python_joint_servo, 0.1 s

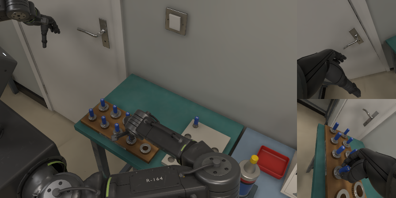R joints 99 51 -115 131 57 -41 41, 410 -78 57, 0 1 -100, 60 80 1, 12, tips 12 27 104, 20 51 105, 5 51 105, -9 35 47, -18 35 43. L joints 157 72 -138 121 80 -81 66, 461 350 266, -1 0 -100, -92 -40 1, 81, tips 13 10 103, 18 -89 104, 3 -90 105, -11 -90 102, -24 -88 86. Torso joints 695. Base. Camera -6 -483 846, 55 43 -72, 61 -79 0
right.servo_j([1.725, 0.890, -2.015, 2.286, 0.998, -0.709, 0.720])
right.gripper.move(0.012)
right.move_thumb(0.012, 0.027, 0.104)
right.move_index(0.020, 0.051, 0.105)
right.move_middle(0.005, 0.051, 0.105)
right.move_ring(-0.009, 0.035, 0.047)
right.move_little(-0.018, 0.035, 0.043)
left.servo_j([2.743, 1.262, -2.408, 2.112, 1.399, -1.412, 1.154])
left.gripper.move(0.081)
left.move_thumb(0.013, 0.010, 0.103)
left.move_index(0.018, -0.089, 0.104)
left.move_middle(0.003, -0.090, 0.105)
left.move_ring(-0.011, -0.090, 0.102)
left.move_little(-0.024, -0.088, 0.086)
torso.move(0.695)
base.move(0.000, 0.000, 0.000)

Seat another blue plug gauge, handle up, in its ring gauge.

right.servo_j([1.791, 0.931, -1.968, 2.335, 1.045, -0.799, 0.793])
right.gripper.move(0.023)
right.move_thumb(0.012, 0.020, 0.104)
right.move_index(0.020, 0.059, 0.105)
right.move_middle(0.005, 0.058, 0.105)
right.move_ring(-0.009, 0.034, 0.049)
right.move_little(-0.018, 0.034, 0.044)
left.servo_j([2.744, 1.263, -2.407, 2.113, 1.399, -1.413, 1.155])
